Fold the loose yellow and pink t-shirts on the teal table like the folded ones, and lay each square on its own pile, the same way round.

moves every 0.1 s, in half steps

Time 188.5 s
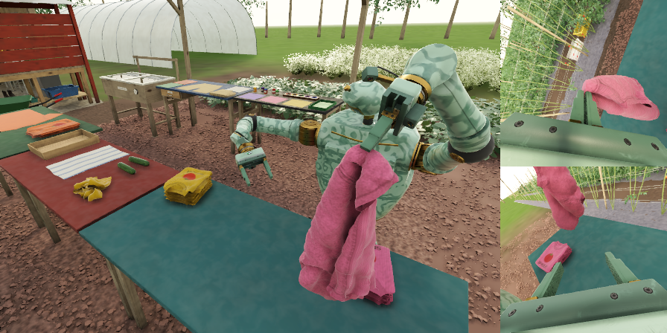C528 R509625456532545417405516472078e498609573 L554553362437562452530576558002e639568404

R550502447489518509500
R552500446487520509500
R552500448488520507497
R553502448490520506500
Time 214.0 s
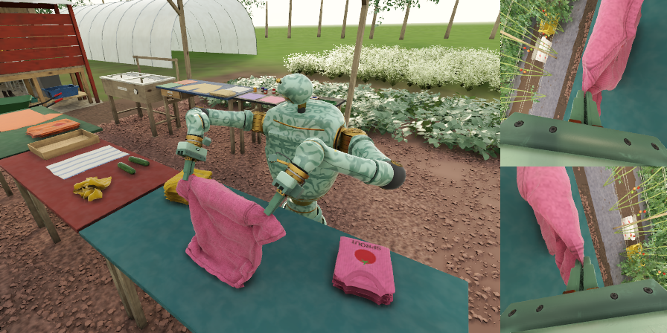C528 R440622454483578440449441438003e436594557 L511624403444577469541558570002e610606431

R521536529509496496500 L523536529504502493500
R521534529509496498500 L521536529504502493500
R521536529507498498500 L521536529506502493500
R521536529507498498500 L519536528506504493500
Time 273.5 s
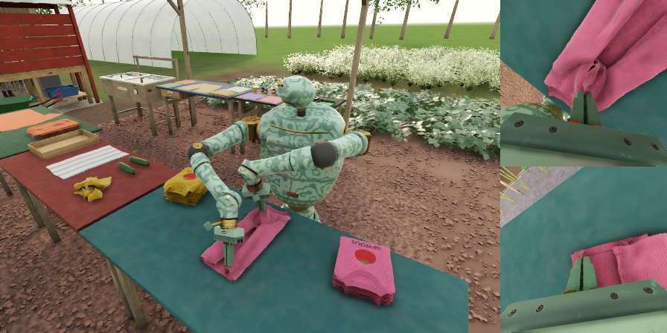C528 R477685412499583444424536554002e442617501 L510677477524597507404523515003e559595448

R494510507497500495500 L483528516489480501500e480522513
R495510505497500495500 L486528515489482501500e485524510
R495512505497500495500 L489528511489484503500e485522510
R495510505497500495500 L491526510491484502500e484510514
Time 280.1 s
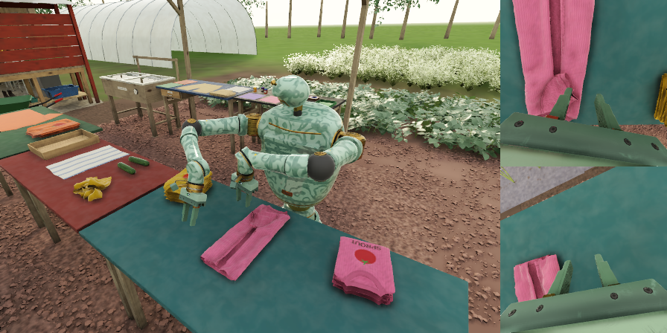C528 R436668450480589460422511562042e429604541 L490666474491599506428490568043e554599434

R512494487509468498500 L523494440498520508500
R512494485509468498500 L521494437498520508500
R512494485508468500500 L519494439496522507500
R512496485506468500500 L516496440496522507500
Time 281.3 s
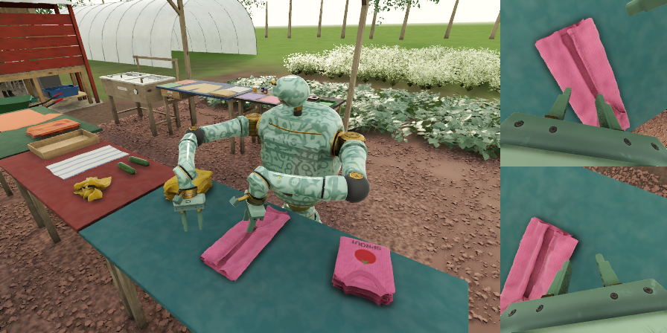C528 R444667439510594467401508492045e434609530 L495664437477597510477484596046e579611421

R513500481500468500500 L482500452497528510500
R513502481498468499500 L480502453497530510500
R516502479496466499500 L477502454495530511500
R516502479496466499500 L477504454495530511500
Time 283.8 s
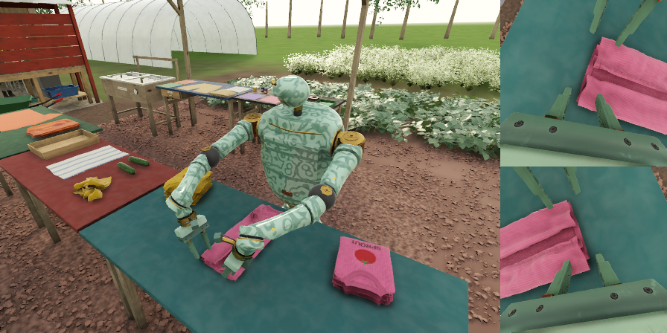C528 R453683425534591474432505427045e453625509 L479685406465590524547495588046e558628433

R501510502 L502510501
R502510501 L500510500
R502510501 L502510501
R502510501 L502510501
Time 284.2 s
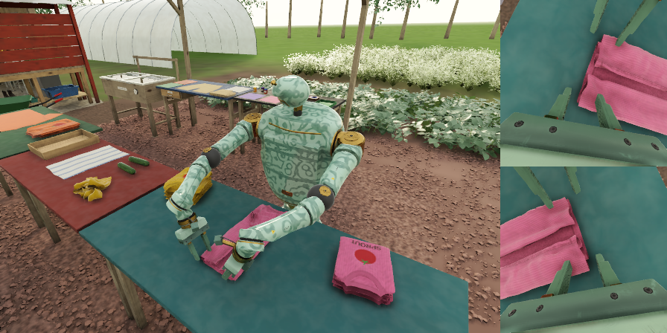C528 R453685425534591474432505427045e454626508 L480688406465590524547495588046e558629434

R500510500 L502510501
R500510500498500499500 L502510501
R502510501 L502510501
R502510501 L499510502
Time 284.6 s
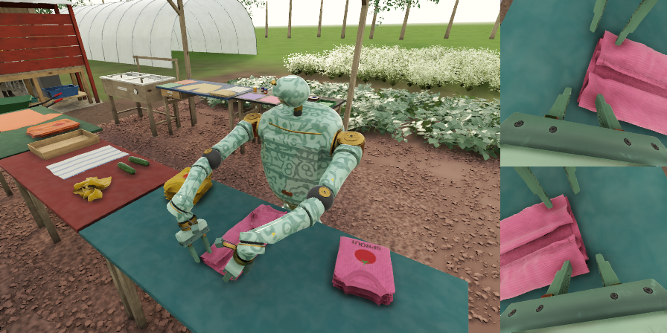C528 R453688425534590474432505427045e455628508 L480690406465590524548495588046e557630435

R502508501 L499510502
R500508500 L500510500
R499508502 L502508501
R501508502 L502508501
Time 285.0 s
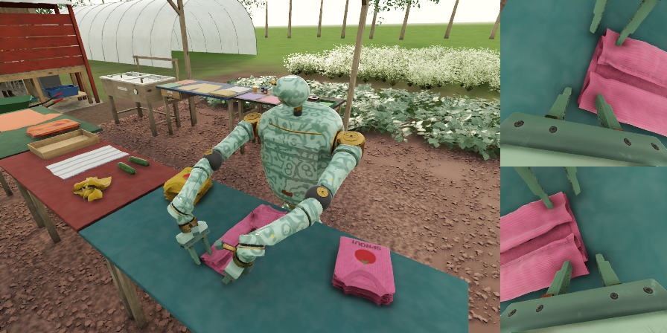C528 R454690425534590474432505427045e456629508 L480693406465590524548495588046e556631436

R502508501 L502510501498500499500
R500510500 L499510502
R500510500 L500510500
R500498500 L500498500
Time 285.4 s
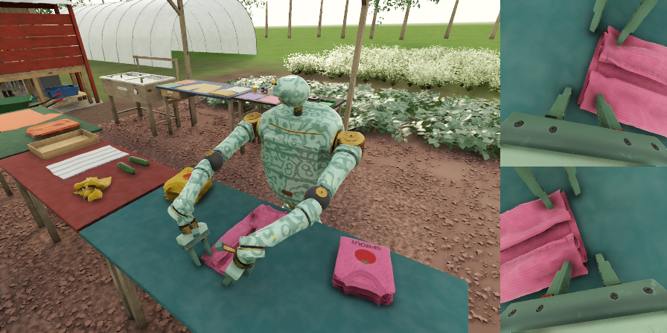C528 R454692425534590473432504427046e457630507 L480694406465591524548496588046e555631437

hold
R500500500 L500500500
hold
hold
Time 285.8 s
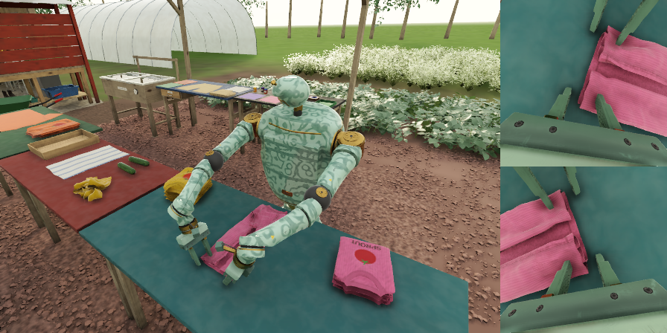C528 R454691424534590474432505427045e457629507 L480694406465591524548495588046e556631436

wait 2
R501502502
L500502500
R502504501 L500504500
L500504500
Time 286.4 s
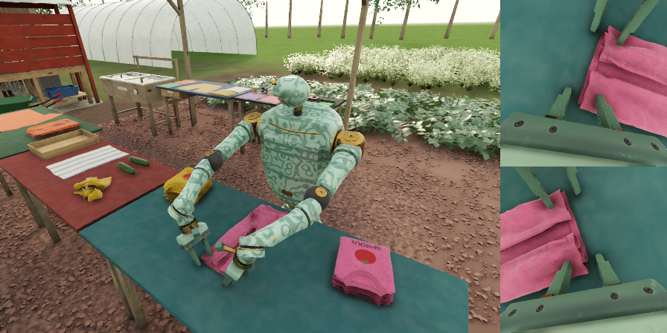C528 R454692425534590473432504427045e457630507 L480694406465591524547495588046e555631437

hold
R500506500 L500506500
hold
R500506500500500500495 L500504500500500500494
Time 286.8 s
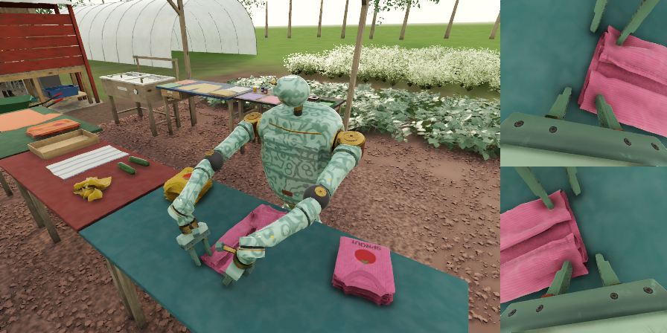C528 R454692425534590474432504427045e457630507 L480694406465591524547495588045e555631437

R501506502 L501506502
R503506505502500501490 L501506502498500499495
R505506505 L503506505
R505506504499500502495 L503506505500500500494
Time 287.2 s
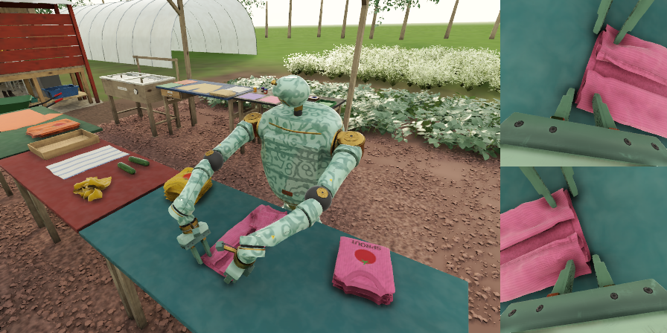C528 R454692425534590474432505427034e456630508 L480694407465591524547495588034e557632436

R505506505 L505506505
R503506505500500500495 L503506505500500500495
R505506505 L505506505
R505506505500500500494 L503508505500500500494
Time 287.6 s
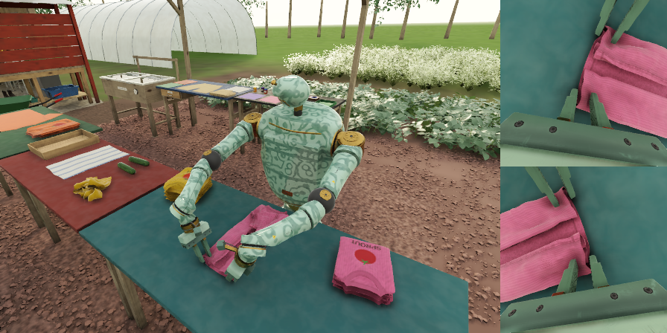C528 R455691426534590474431505427023e454630510 L481694408465590524547495588023e559633435

R505506505 L504506507
R505506504500500500494 L504508507498500499495
R505506505 L505508505
R505506505500500500497 L505506505501500498496
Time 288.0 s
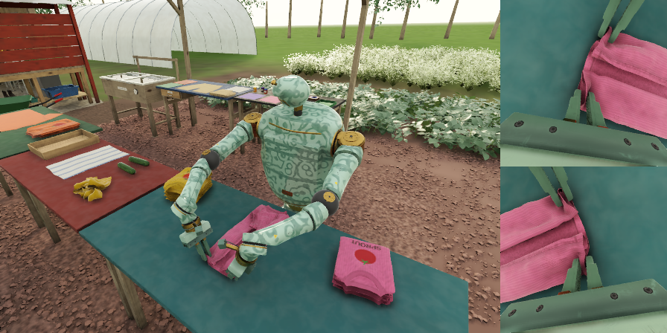C528 R456691427534590473431504427012e452631512 L481694409464590523547496588012e562634433

R505506505 L504506507
R505506505502500501495 L504508507
R505506505
R505506505 L505506505
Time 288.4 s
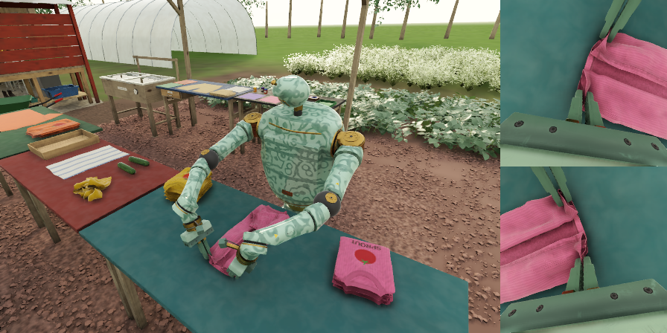C528 R457691428534590474431504428004e450631513 L482694410464590524547495588007e563635433

L505506505
hold
R501506502
hold
L501508502
hold
hold
L501506502
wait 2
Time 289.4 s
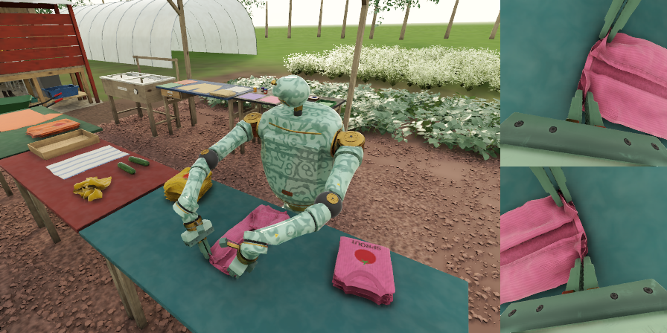C528 R457691428534590474431505428004e450631513 L482694410464590524547496588007e564635432

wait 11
L500500500500500500500
hold
hold
L500502500500500500495
L500500500
hold
hold
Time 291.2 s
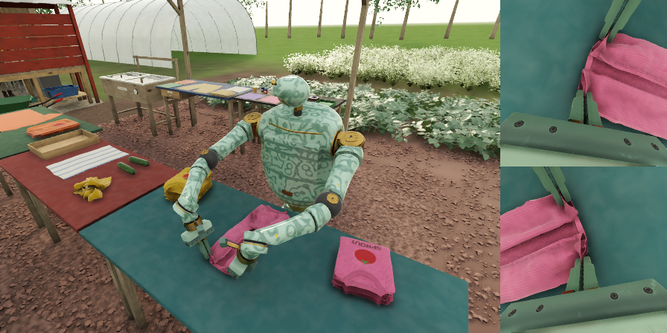C528 R457691428534590474431505428004e450631513 L482694410464590524547496588004e564635432

hold
L500500500500500500510
hold
hold
L499500502500500500497
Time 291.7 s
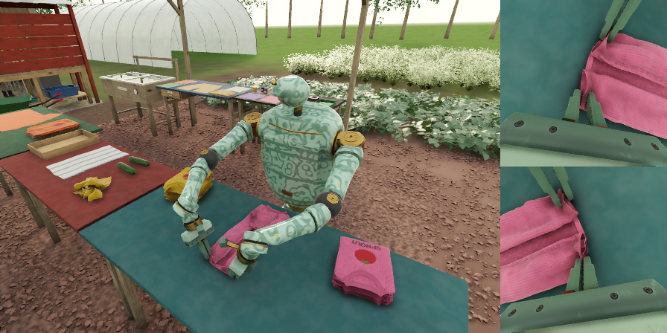C528 R457691428534590474431505428004e450631513 L482694410464590524547495588014e564635432

hold
hold
L500500500500500500495
L500500500500500500495
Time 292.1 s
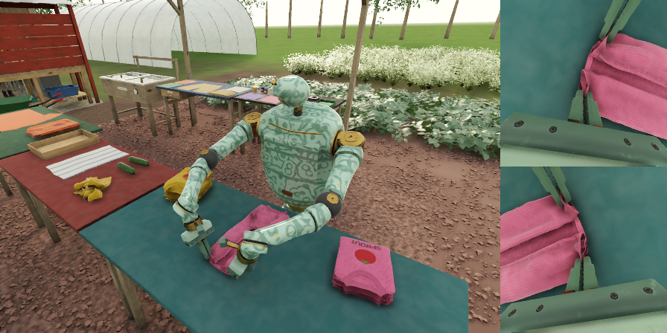C528 R457691428534590474431505428004e450631513 L482694410464590524547495588005e564635432

hold
hold
hold
L500500500500500500490
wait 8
L500502500
hold
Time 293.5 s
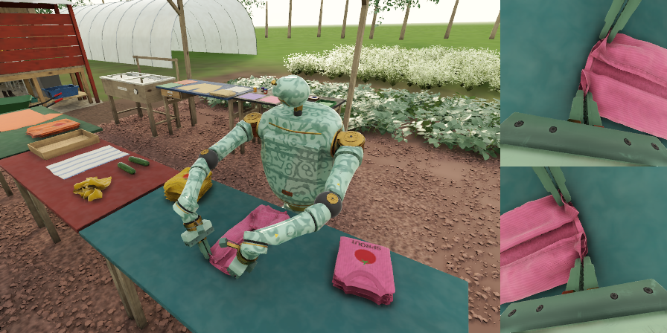C528 R457691428534590474431505428004e450631513 L482694410464590524547495588004e564635432

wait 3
R501500502500498500500 L501500502498502499500
R503492505 L503496505
R505482505499498502500 L505484505500502500500
R506470508498496501500 L508472508499504502500
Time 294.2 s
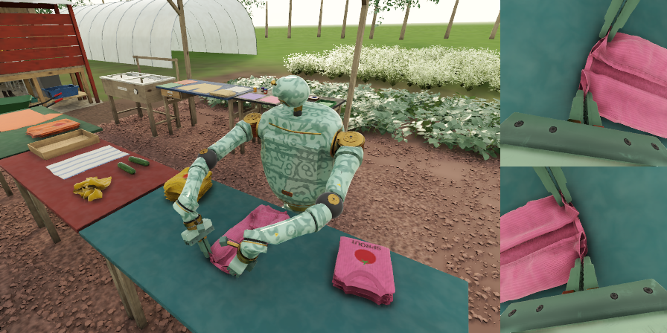C528 R457690429534590474432504427003e448630515 L482693411465591524548496588004e566635431

R508464510498496501500 L509464511498504501500
R508462515498496501500 L510462515498506501500
R512464518498496501500 L514464518498506501500
R516464519498496501500 L515464521498504501500
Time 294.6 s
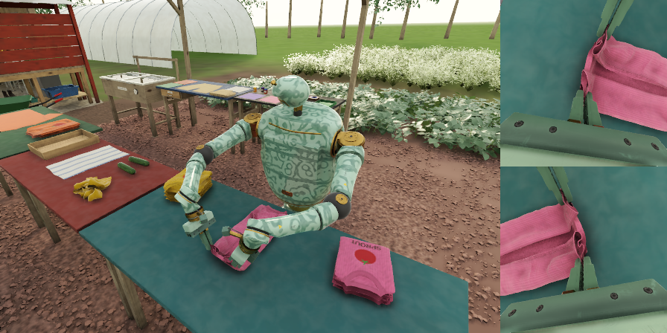C528 R459682432533590473434502425003e444627519 L485685414464591523551498586004e571633428

R515466521498496501500 L515466523498504501500
R515466523498496501500 L517468523498504501500
R517468523498496501500 L518470524498504501500
R518470524498496501500 L518470524497504503500
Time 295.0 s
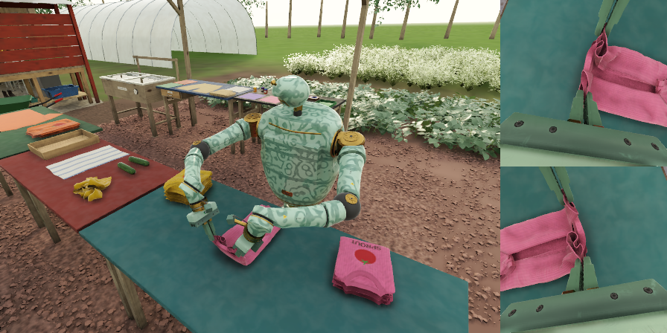C528 R463675436532590472436499423003e439624524 L488678418464591522553501585004e578631425

R518472524498496501500 L518470526
R518470526498496501500 L520472526498504501500
R520472526498496501500 L520474526498504501500
R519474528498496501500 L519474528498504501500
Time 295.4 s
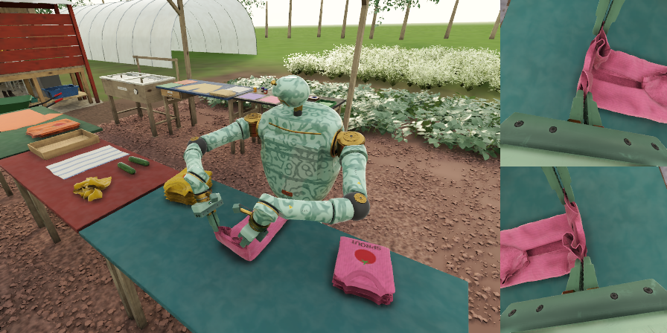C528 R467669442532590471438496421003e435621529 L492672424463590520555504583004e584629423

R519476528498498501500e485482523 L521476529498502501500
R519476528497498503500 L521478529498502501500
R521476529497498503500 L521478531498502501500
R523478529498498501500 L523478531498502501500
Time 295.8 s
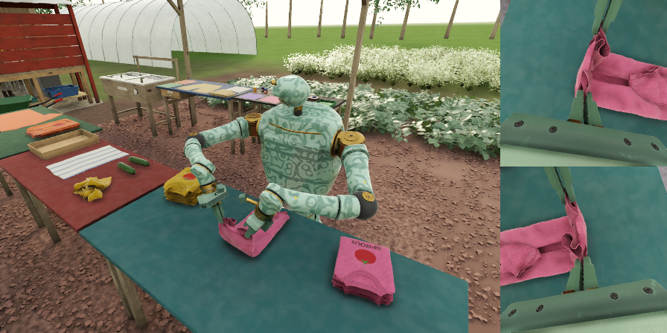C528 R471664448530590469439493421003e432618534 L496667430462590519556507583004e589627421

R521478529498498501500 L523480531498502501500
R521480531498498501500 L523482529498502501500
R519484528498498501500 L519484528498502501500
R518486524 L517486523498500501500
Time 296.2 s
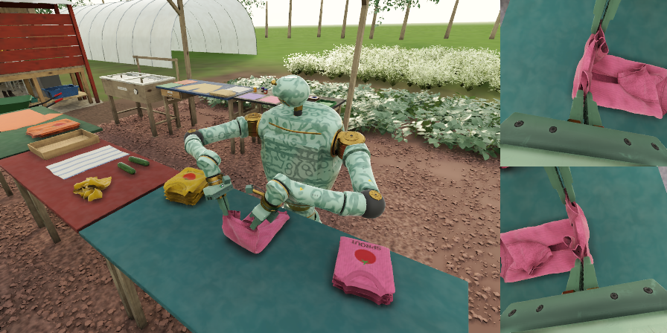C528 R475660454529590468440491420003e430616538 L501663436460590517557509582004e593626420

R514490518498500499500 L514490518
R509492513 L511494513
R504496507 L506496508
hold
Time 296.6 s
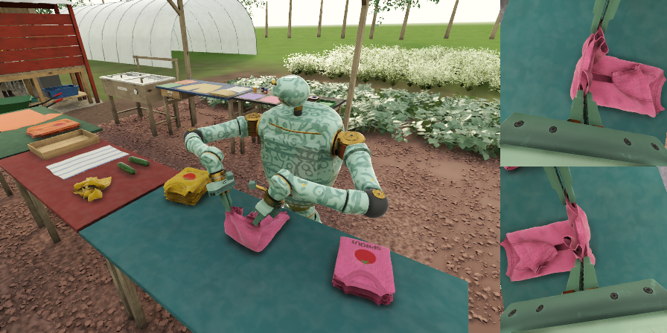C528 R477658457529590467440490420003e429615540 L503662439460590517556510582004e595625420

hold
R500498500499500502500
hold
hold
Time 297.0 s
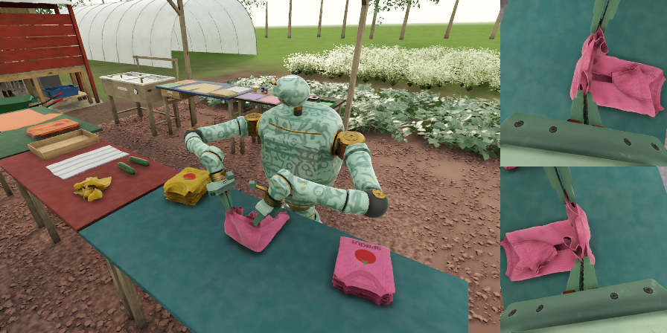C528 R477658457529590467440490420003e429615540 L503662439460590517557510582004e595625420

B499500500
B491500500
B476500500
R505496505 B461500500
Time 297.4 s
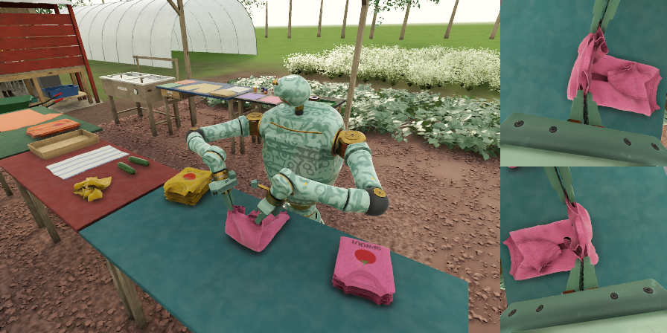C528 R481659462529590467440490420003e432615544 L506662444461590517557509582004e598625424

B452500500
L503496505498500501500 B451500500
B458500500
B472500500
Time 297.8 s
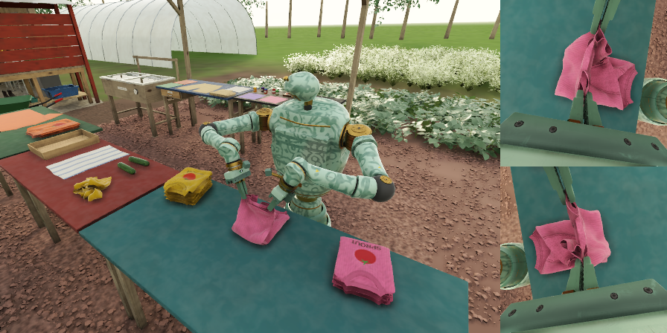C528 R493658479529590467440489420003e444615560 L518661461460590516557511582004e610625440

hold
hold
hold
hold
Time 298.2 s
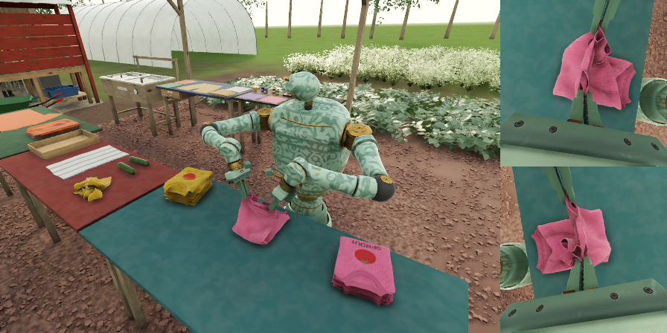C528 R493659479529590467440490420003e445615562 L518662461460590517557510582004e611625442

hold
hold
hold
hold
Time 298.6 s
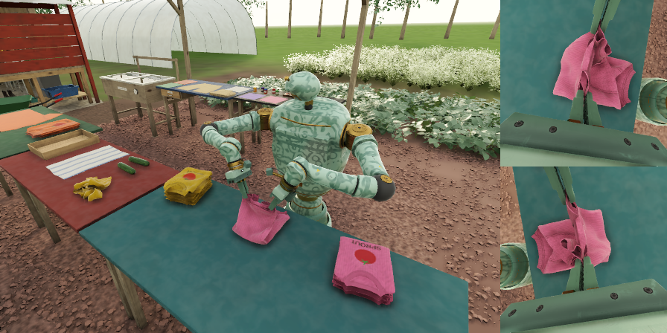C528 R493659479529590467440490420003e445615562 L519662461460590516557510582004e611625442

hold
R505500505 L505500505
R508504508498500501500 L508504508498500501500
R510508515 L511508513
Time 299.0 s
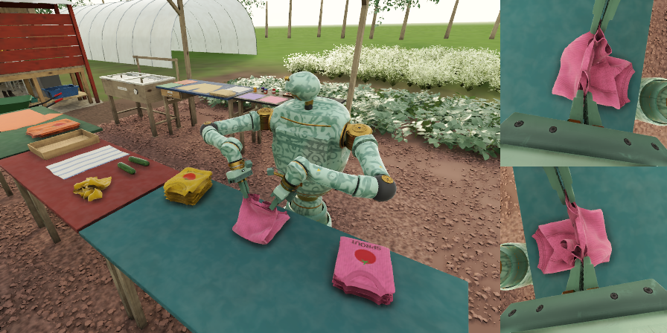C528 R494659480528590466440489421003e445615563 L520662462459590515557511582004e612625442

R515512521497502503500 L514510518497498503500
R517516523495502505500 L517514521495498503500
R520518524 L520516524495498503500
R520520526495500503500 L520518526495498503500
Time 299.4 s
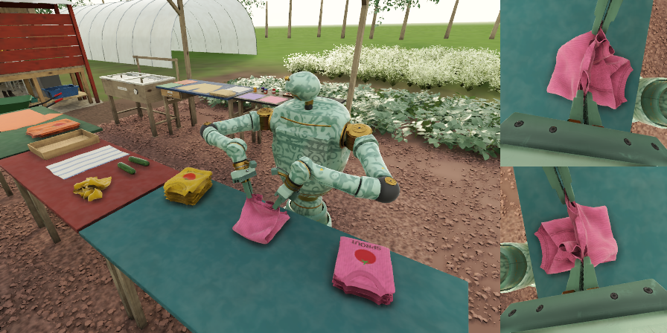C528 R498663485526589463440485422003e444617566 L523666467457590512555515582004e616627443

R520520526495502505500 L520520524495498505500
R518522524495502505500 L518522524495500505500
R518524524495502505500 L518524524495500505500
R517524523493502504500 L517524521495498505500
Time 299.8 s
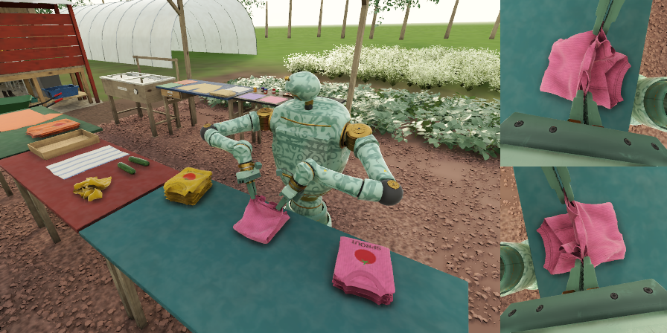C528 R502668490522588459439479424003e444620569 L527671472454588508554521582004e620631444

R517524523493500504500 L517524523493498504500
R517526523495500505500 L515524523493498504500
R515528521495502505500 L515526521493498504500
R516528519493502504500 L516528519495498505500
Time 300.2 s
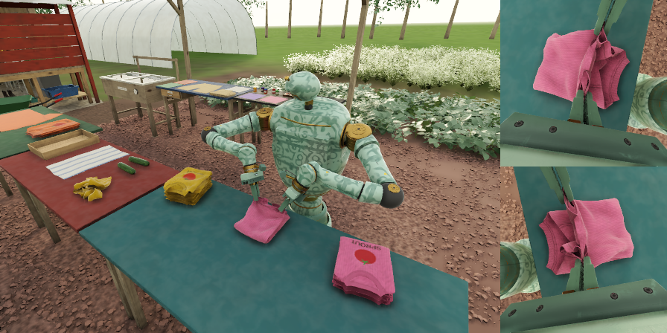C528 R505674495519587454439474425003e444625571 L531676476451587503552527581004e623635445

R515528521493502504500 L514528518495498505500
R513528520492502506500 L512530518492498506500
R512528518492502506500 L512532518492498506500
R510528515493502504500 L512528516493498504500
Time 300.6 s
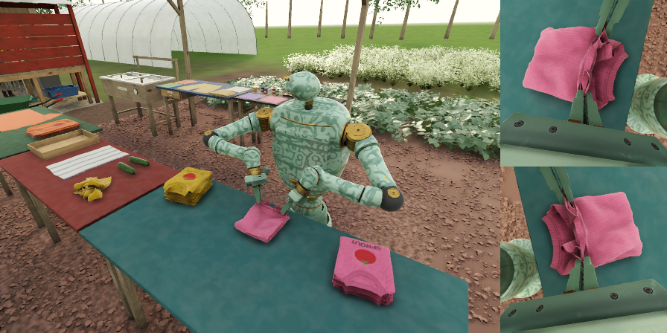C528 R508681498515585449439467428003e445630574 L533683480447585498549533581004e626641448

R509524513495502505500 L509524511495498505500
R506518510 L506520508495498503500
R505512505498500501500 L505514505
R503506503498500501500 L503506503498500501500
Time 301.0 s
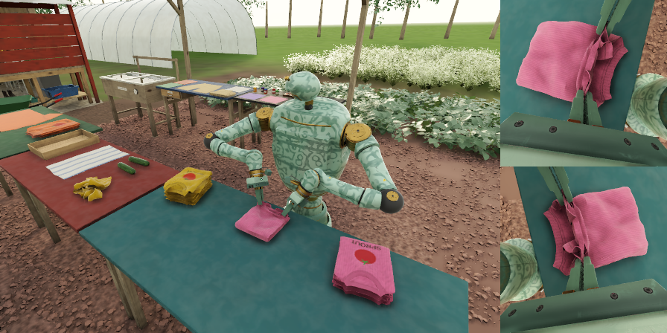C528 R509685500513584447439464429003e446635575 L534687482446584495548536580004e627645450

hold
hold
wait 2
R503498505 L503498505
R506498510 L506498508
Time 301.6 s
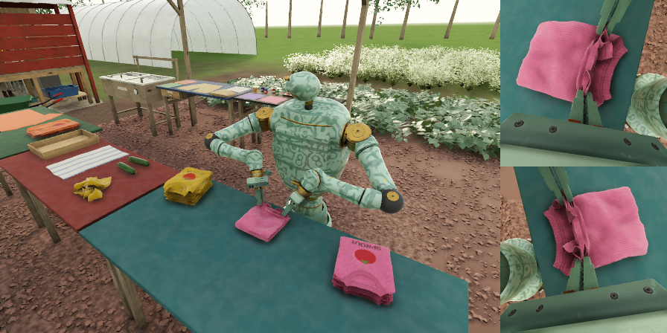C528 R509685500513584447439464429003e446635575 L535687482445584494548536580004e628645450

R508500510 L508500510
R506500510 L508500510
R506500508 L506500508
R504498507500500500510 L506500508501500498510
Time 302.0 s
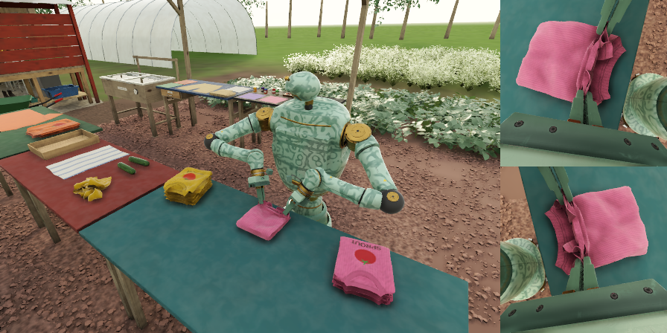C528 R511685502512584447439464429003e446636576 L536687484445583494548537580004e628646450

R505498505501500498507 L505498505502500499506
R503496505502500499509 L503496505502502499516
R503496503502500499500 L503496505503502497500
R503498503503498497510 L503498505503500497513
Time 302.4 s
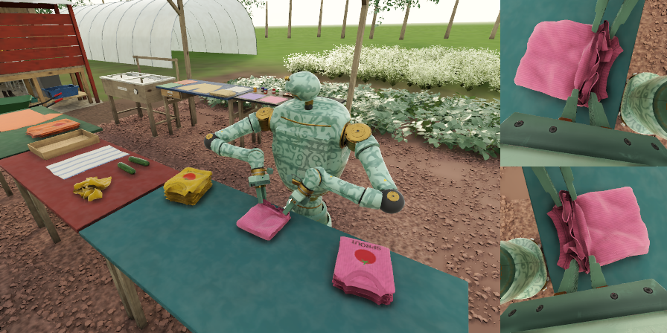C528 R511684503513584448439466429020e446635575 L537686485447585497549534580020e628645450

R503498505505498497500 L503498503505500497500
R503498505505500497500 L503496505505502497500
R508500510505500497500 L508498510505502497500
R512502516507498496500 L512502516505502495500
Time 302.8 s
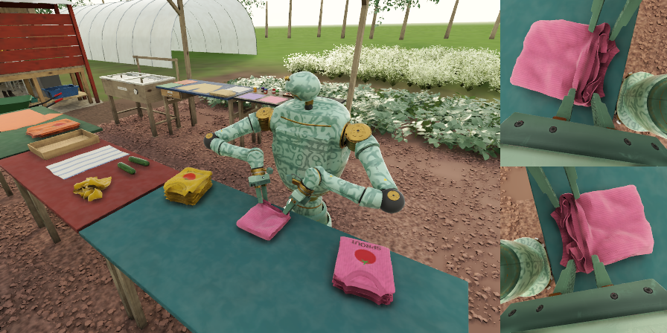C528 R512684505516586451439470427031e446634575 L538686486448586500550530581030e628644450

R515502521510496494500 L515504521508502492500
R517500523510496492500 L517502523510502492500
R515500523510498492500 L517500523510504492500
R515498521510498492500 L517498521510504492500
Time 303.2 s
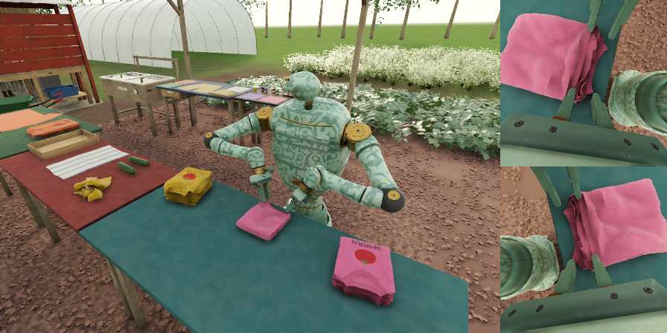C528 R515685509521588458439478424031e446634575 L541687491453588507553522582030e628644449

R511494520510496492500 L514494516510504492500
R505486518510496492504 L514486510511502491504
R496474514510498492500 L514474502511502491500
R489460509510498492506 L514460493510504492508
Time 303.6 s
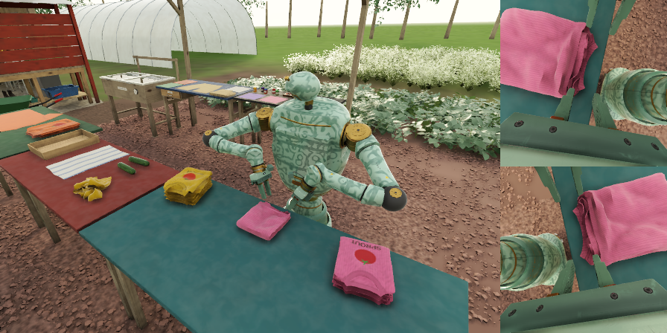C528 R516682513527590465440488421035e444630576 L544684493459590515556512582034e628640448

R477446500510498492500 L508446479510504494500
R464438486510498494504 L499436465508502494505
R455438467507498496500 L483436448505502495500
R449442451505498497506 L469442438505502497505
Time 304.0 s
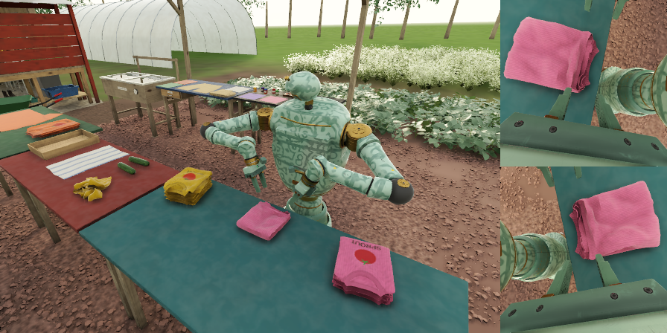C528 R509669510531591472441496420045e442620578 L544671485463591521558505582045e629629444

R453456444505498495500 L461456438507502498500
R460472448505498495500 L463470446505502495500
R475486468 L478486467503500497500
hold
